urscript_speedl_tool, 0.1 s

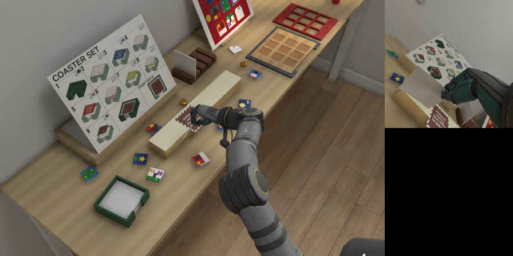R 9 922 811, -41 87 29, -71 -50 49, 0, tips 13 36 104, 18 42 105, 7 44 105. Base. Camera 1094, 0 76 65, 100 0 0

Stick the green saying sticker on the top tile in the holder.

speedl(in_tool([0.210, 0.065, 0.050, -0.03, -0.01, -0.07]), a=5)
rq_move(255)
set_thumb([0.000, 0.000, 0.000])
set_index([0.000, 0.000, 0.000])
set_middle([0.008, 0.010, 0.012])
set_base([0.000, 0.000, 0.00])
